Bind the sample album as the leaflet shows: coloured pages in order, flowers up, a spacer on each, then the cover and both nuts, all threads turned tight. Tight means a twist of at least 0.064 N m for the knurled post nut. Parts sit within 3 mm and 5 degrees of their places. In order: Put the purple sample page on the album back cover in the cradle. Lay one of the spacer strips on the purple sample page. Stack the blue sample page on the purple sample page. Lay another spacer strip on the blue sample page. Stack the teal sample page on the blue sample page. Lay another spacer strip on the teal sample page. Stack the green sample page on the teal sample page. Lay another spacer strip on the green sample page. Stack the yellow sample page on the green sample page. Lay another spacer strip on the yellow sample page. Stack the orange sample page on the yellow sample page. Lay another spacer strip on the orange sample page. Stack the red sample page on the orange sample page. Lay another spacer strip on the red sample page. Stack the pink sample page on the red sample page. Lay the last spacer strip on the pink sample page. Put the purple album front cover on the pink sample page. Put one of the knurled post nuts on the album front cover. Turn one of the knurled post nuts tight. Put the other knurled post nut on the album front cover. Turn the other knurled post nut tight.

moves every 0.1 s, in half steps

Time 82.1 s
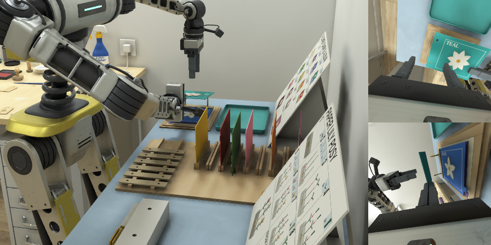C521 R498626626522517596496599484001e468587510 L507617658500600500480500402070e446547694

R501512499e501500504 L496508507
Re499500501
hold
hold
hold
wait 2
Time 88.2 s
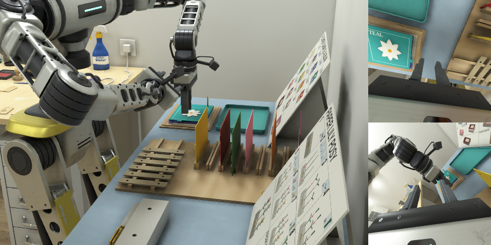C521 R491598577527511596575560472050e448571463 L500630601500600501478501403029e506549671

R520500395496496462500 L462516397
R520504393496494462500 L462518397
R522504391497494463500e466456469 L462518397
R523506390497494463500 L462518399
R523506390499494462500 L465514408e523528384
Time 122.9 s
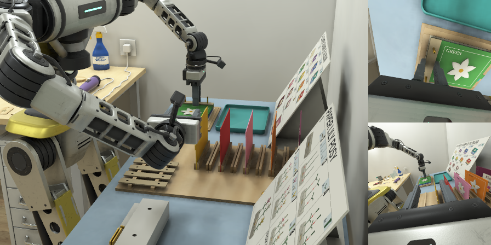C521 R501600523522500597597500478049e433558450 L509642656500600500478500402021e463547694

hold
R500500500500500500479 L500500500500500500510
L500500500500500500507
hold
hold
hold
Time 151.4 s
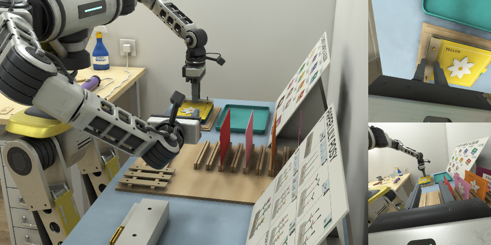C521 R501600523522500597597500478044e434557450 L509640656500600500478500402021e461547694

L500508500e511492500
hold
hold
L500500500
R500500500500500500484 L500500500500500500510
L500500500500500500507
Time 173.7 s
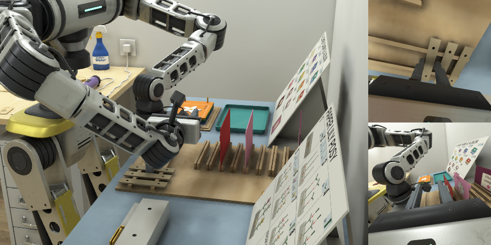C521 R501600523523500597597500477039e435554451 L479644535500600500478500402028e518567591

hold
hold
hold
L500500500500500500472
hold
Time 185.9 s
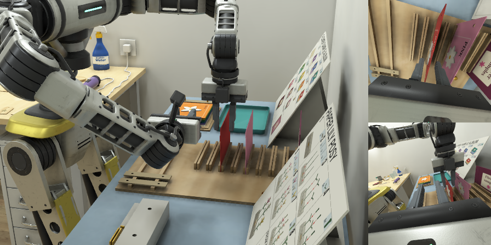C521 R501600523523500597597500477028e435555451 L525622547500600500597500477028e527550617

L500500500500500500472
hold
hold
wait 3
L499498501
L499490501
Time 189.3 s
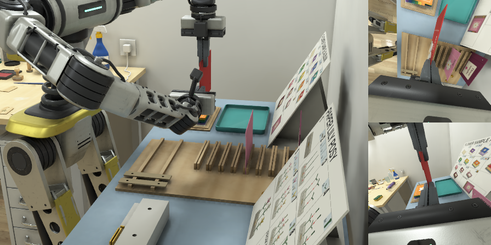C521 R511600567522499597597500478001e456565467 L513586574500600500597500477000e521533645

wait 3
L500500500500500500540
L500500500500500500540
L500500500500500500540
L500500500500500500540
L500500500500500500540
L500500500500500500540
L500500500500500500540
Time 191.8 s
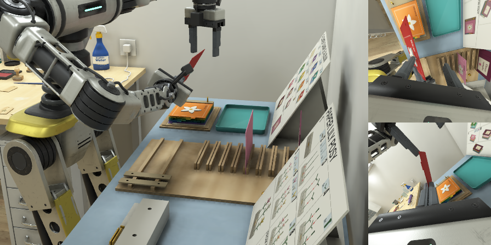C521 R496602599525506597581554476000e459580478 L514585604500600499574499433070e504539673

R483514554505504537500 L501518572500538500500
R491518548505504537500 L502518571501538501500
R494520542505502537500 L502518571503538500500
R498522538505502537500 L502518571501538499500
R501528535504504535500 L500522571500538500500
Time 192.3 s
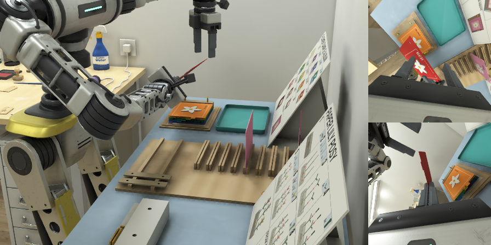C521 R494607611525510596557579477000e459589489 L515590623500600499546499411070e486545687

R505528534504504535500 L498524569500538500500
R507528530505504537500 L495530569500538500500
R508528528505504537500 L493536569500538500500e425516518
R508528528505504537500 L488544568503538500500e428518515
R510528530505502537500e527480535 L484552566501538499500
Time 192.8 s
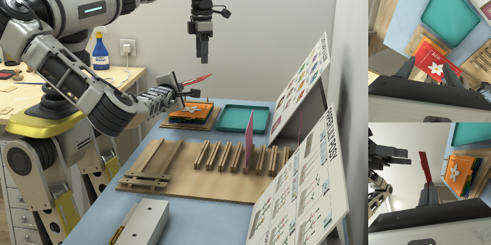C521 R496615619524513596526595480000e462591498 L513600641500600500513500401070e465549693

R508528528503502537500e532470538 L481558566500538500500
R507528530504504535500e531470540 L477562568500536500500
R506536525504504533500e524478541 L477560559500534500500
R506540520503502525500 L481550549501530499500e451500498
R504540513501500516500 L486538537501522499500e466504497
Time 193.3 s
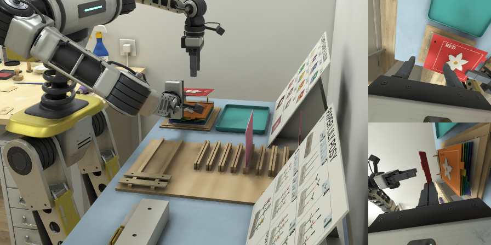C521 R498624626522517596498599484000e469584509 L508615657500600500483500401070e448549694

R501532504 L491524525500514500500
R500520500 L494512514501508501500
hold
L500502500
hold
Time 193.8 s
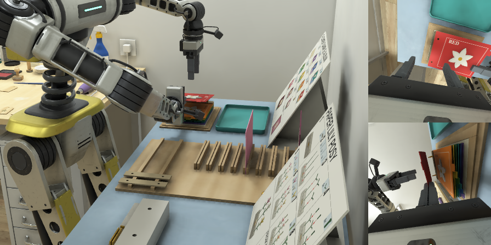C521 R498627626522517596497599484000e470584512 L507618659500600500478500402070e445549694

hold
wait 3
R499504501500502500500
R496508504
R497510503
R500510503
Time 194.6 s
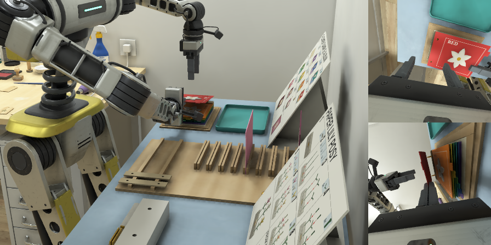C521 R498629626523517596496599483000e469585512 L507618659500600500478500402070e445549694

R500512500
R499514499
R501510499
R503506500
R499504501
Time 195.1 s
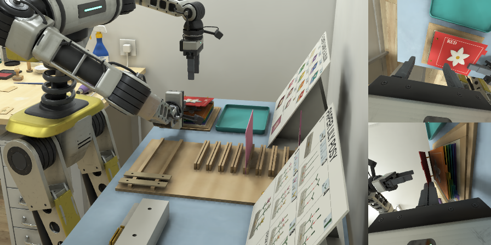C521 R498631626522516596497599484001e469586514 L507618659500600500478500402070e445549694

R496504501497500500500
R499502501
R504500501497500500500
R504502501496500501500
R500504500496500501500
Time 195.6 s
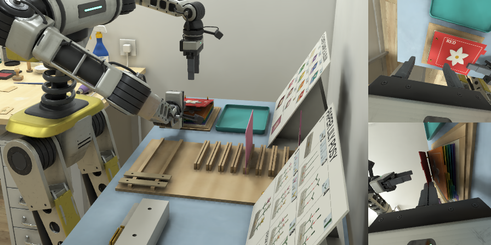C521 R498632627522519596496598482000e469585514 L507618659500600500478500402070e445549694

hold
hold
hold
R500500500500500500535 L500500500500500500460
L500500500500500500460
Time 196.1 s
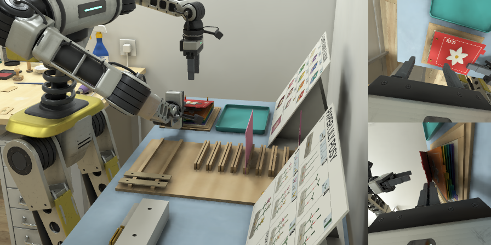C521 R498632627522520595496598481018e469586513 L507618659500600500478500402069e445549694

L500500500500500500460
hold
hold
R497498494
R493496484
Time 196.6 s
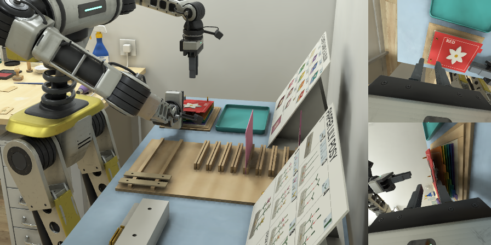C521 R497632626522520595496598481035e469586513 L507618659500600500478500402029e445549694

R486496466
R476492450
R472468452e475512429
R472434466500500497500
R476420467499498487500
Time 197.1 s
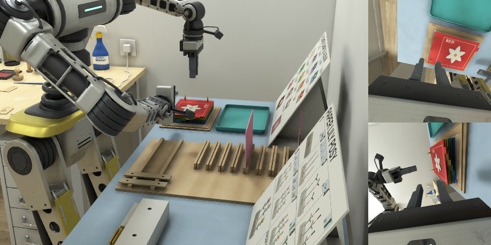C521 R491622615523520595498598480035e461591497 L507618659500600500478500402029e445549694

R485428456497496472500
R493442453495496463500
R496454456496496462500
R496460456496496462500
R497462455496496462500
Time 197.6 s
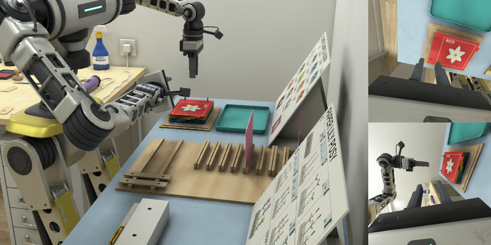C521 R489608603526516595531592476035e452593484 L507618659500600500478500402029e445549694

R499464453496496462500
R500466452496494462500
R500468449496494462500
R502470442496496462500
R503474435496496462500e499428450
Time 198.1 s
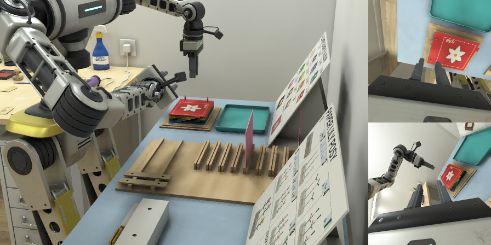C521 R489600588527511596562574474035e451580471 L507618659500600500478500402029e445549694

R507480428496496462500
R513488417496496462500
R516496405496494462500
R520502395496494462500
R522506391495496463500e470446467
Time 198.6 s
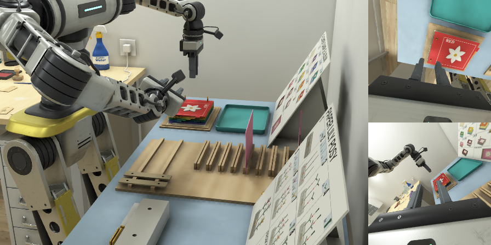C521 R493598564526506596585547475035e447560458 L507618659500600500478500402029e445549694

R523506390495496463500e469456472
R523506390495496463500e469470477
R523508390496496462500e466488480 L501500493
R523508393496496462500e462506481 L500504483
R522508403496496467500 L502510462
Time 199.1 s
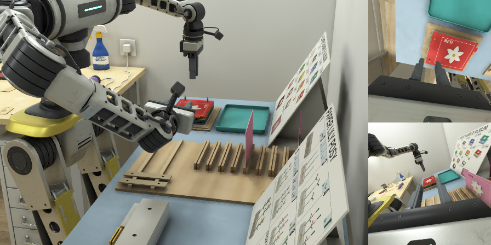C521 R499599534524501597596514476035e438554452 L507619657500600500478500402029e446549694

R517506418496496473500 L502514442
R513504439497498480500 L505518422
R509502460499500487500 L503522404e593502495
R504502482500500494500 L502524394e610506486
L498522393499500499500e622498472
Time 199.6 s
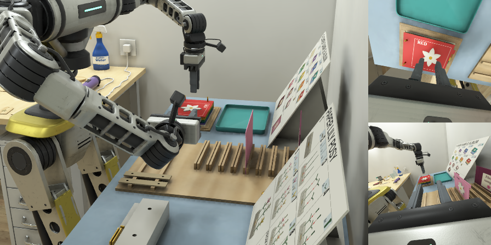C521 R501600523522500597597500478035e435555451 L508624633500600501478501402029e468549693

R500500500 L489522392
L479522391
L472520392
L468518394
L464516395e615508392
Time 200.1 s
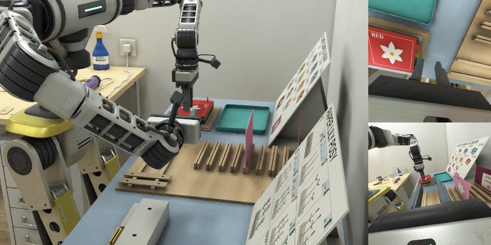C521 R501600523523500597597500477035e435555451 L501630605500600501478501402029e503549675

L462516397e601514380
L464514395e584522372
L465514394e566530367
L467510392e549528364
L467508392e533526371
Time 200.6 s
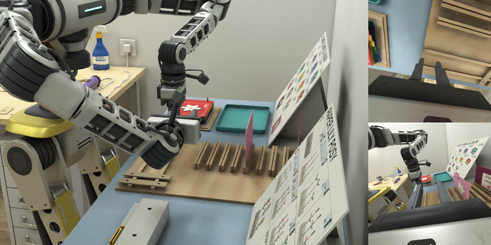C521 R501600523523500597597500477035e435555451 L491633577500600501478501402029e524555640

L468508394e518526376
L469508392e506522378
L469506392e495522384
L469506392
L469508395
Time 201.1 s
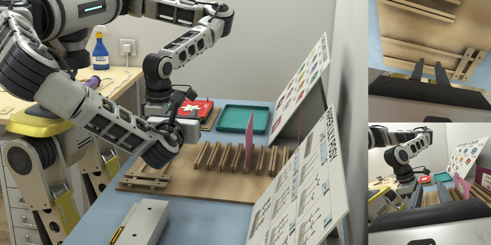C521 R501600523523500597597500477035e435555451 L483635548500600501478501402029e524561607

L469508395
L472506407
L478504421
L486502443
L492502463
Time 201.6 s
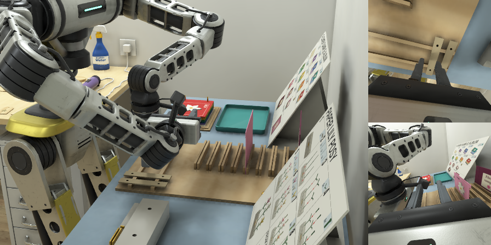C521 R501600523523500597597500477035e435555451 L477636527500600501478501402029e516565586

L496502482
hold
hold
L500500500
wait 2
L500506500
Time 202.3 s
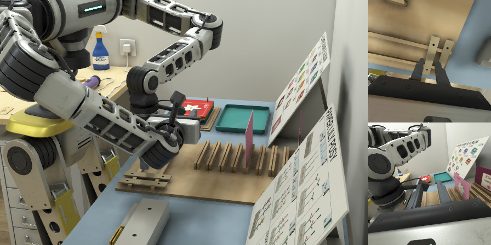C521 R501600523523500597597500477035e435555451 L476637526500600500478500402029e515565584

L500516500
L501528499
L501534499
L501530499
L500520500
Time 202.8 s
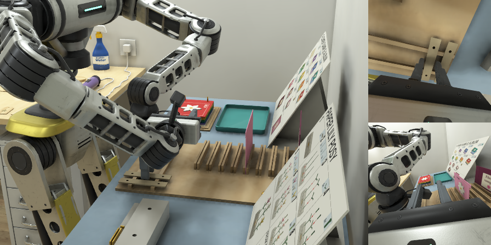C521 R501600523523500597597500477035e435555451 L476644525500600500478500402029e514568584

L501510501
L500504500
hold
hold
L500500500500500500471
hold
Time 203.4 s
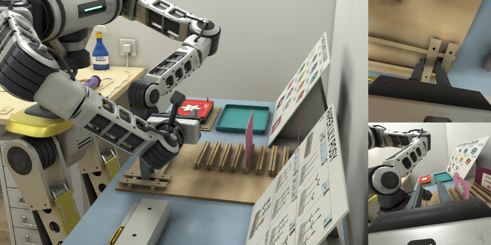C521 R501600523523500597597500477035e435555451 L477645526500600500478500402027e513569584

hold
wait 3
L499498501
L501490504
L503482511
L508474528
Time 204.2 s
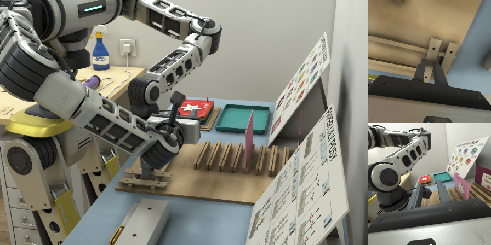C521 R501600523523500597597500477035e435555451 L477643527500600500478500402021e514568585

L515470550
L524476575
L529484595
L531490605
L532492606
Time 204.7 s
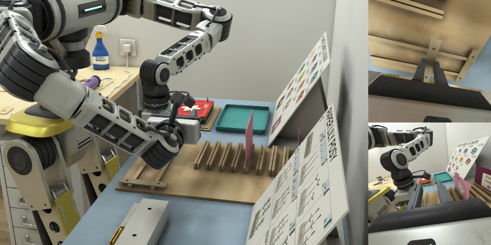C521 R501600523523500597597500477035e435555451 L483637547500600500478500402021e523562604

L532490606
L533490608
L532490606
L532490606
L532490606
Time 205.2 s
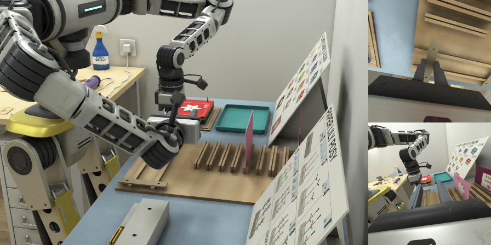C521 R501600523523500597597500477035e435555451 L492634576500600500478500402021e524556636

L533492608
L533492608
L531492608
L528492608
L524494609
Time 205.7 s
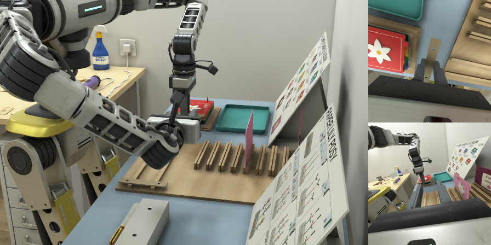C521 R501600523523500597597500477035e435555451 L500632604500600499478499402021e506549671

L521496609
L519500610
L518500612
L516500613
L516500610
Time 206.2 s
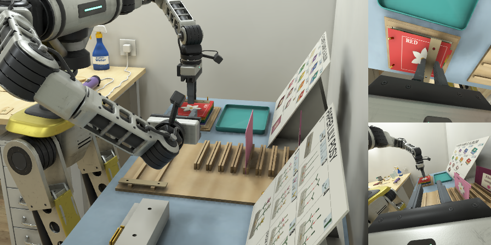C521 R501600523522500597597500478035e435555451 L506631634500600499478499402021e473547691

L515500606e408494518
L514502593e429496511
L512502575e453498504
L507508547
L504514521
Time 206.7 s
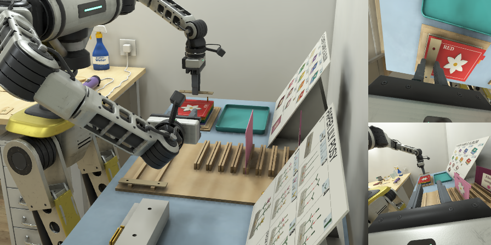C521 R501600523523500597597500477035e435555451 L509632655500600499478500402021e456546694

L500512506
hold
L500500500
hold
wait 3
L501502499
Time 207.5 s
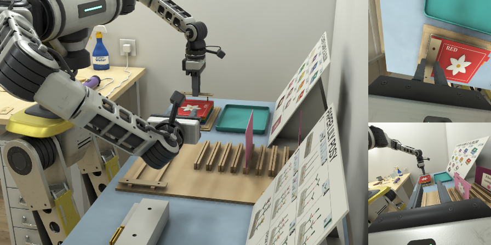C521 R501600523523500597597500477035e435555451 L509634656500600500478500402021e457546694

hold
L501504499
L501506499
L500510500
L500512500
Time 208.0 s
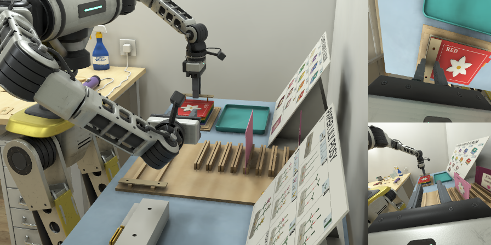C521 R501600523523500597597500477035e435555451 L509636656500600500478500402021e458546694

L500510500
L500510500
L500512500
L499514501
L500510500
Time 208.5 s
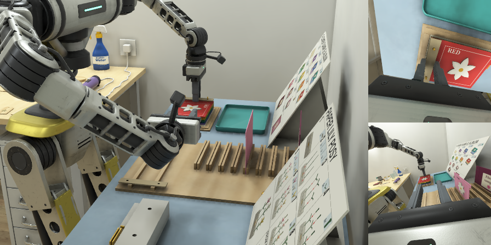C521 R501600523523500597597500477035e435555451 L509639656500600500478500402021e460546694

L500504500
hold
hold
R500500500500500500493 L500500500500500500510
L500500500500500500507
hold
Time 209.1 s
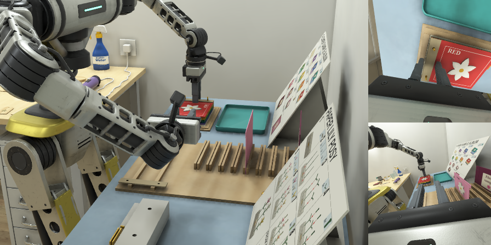C521 R501600523523500597597500477028e435555451 L509639656500600500478500402028e461546694

hold
L500494500
L500486500
L500472497
L501454490500496500500e479504501
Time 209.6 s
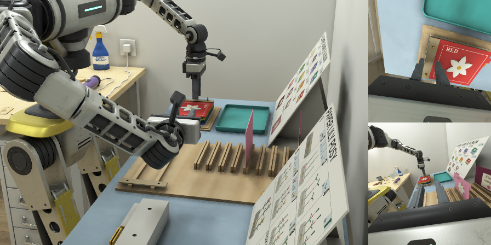C521 R501600523523500597597500477028e435555451 L509635656500600500478500402028e459546694

L504448473500486500500
L510458451500474500500
L512470435499466501500
L513472431500464500500
L513472431500462500500
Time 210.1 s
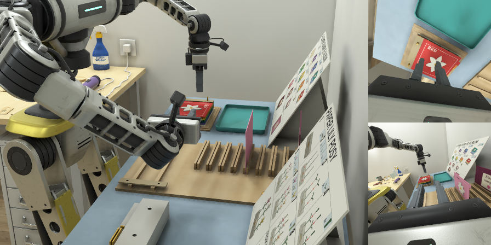C521 R501600523523500597597500477028e435555451 L512624641500600500505500400028e465547693

R500500500 L512472429500462500500
L513472428500462500500
L513472425500464500500
L517474421499464501500
L517476415499462501500
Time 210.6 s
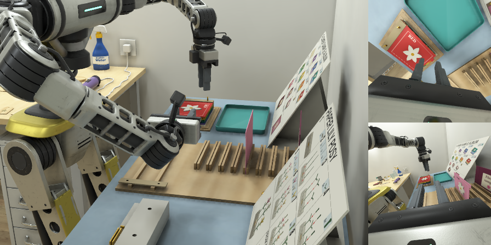C521 R501600523523500597597500477028e435555451 L516617621500600500538500408028e485547687

L522478408499462499500
Re500500500 L523482404500464500500e596484430
L527484400500466500500
L530488397499466499500
L527490397499468499500
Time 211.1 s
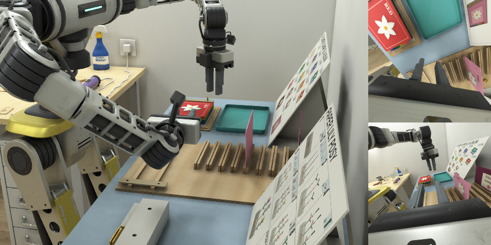C521 R501600523523500597597500477028e435555451 L522613595500600500566500425028e510544667

L529490398500470500500
L530490397499470501500
L530492397497470500500e544490400
L532494398499468499500
L536494400499466499500
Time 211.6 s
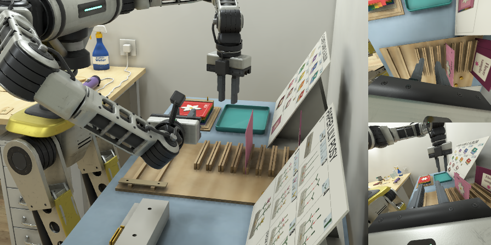C521 R501600523523500597597500477028e435555451 L530611567500600500585501447028e524542640

L537498404499466499500
L540500410499466499500
L536504422499468499500
L533504437499472499500
L526504455499478499500
